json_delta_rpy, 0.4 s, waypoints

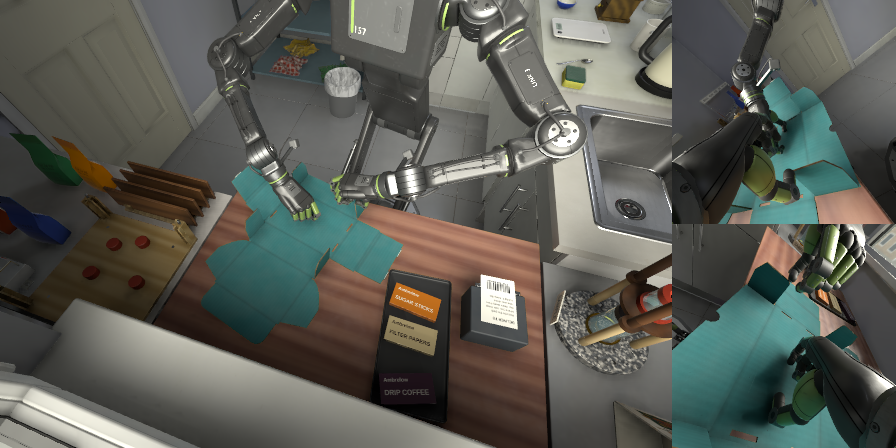R 440 -27 -1, 1 1 -100, 10 99 1, 29, tips 16 16 107, 16 77 107, 6 44 74, -10 40 66, -22 39 60. L 377 83 76, 6 -29 -96, -18 94 -30, 30, tips 16 -16 107, 16 -77 107, 6 -44 74, -10 -40 66, -21 -39 60. Base. Camera 851 352 770, -47 -30 -83, -53 85 -1

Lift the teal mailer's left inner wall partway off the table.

{"right": {"position": {"x": -2.1, "y": -1.3, "z": -13.4}, "rotation": {"roll": 0.7, "pitch": 0.4, "yaw": 0.4}, "grip": 0.33, "thumb": {"thumb_x": -3.2, "thumb_y": -3.0, "thumb_z": 2.0}, "index": {"index_x": -0.2, "index_y": 0.2, "index_z": 0.7}, "middle": {"middle_x": 0.0, "middle_y": 0.0, "middle_z": 0.1}, "ring": {"ring_x": 0.0, "ring_y": 0.0, "ring_z": 0.8}, "little": {"little_x": 0.3, "little_y": 0.7, "little_z": -0.4}}, "left": {"position": {"x": 24.2, "y": 89.8, "z": -6.6}, "rotation": {"roll": 3.1, "pitch": 0.8, "yaw": 1.9}, "thumb": {"thumb_x": -0.7, "thumb_y": 0.1, "thumb_z": -0.3}, "index": {"index_x": -0.2, "index_y": -0.2, "index_z": 0.3}, "middle": {"middle_x": -0.5, "middle_y": 0.0, "middle_z": -0.2}, "ring": {"ring_x": -0.1, "ring_y": -0.1, "ring_z": 0.8}, "little": {"little_x": 0.4, "little_y": 0.0, "little_z": 0.0}}}
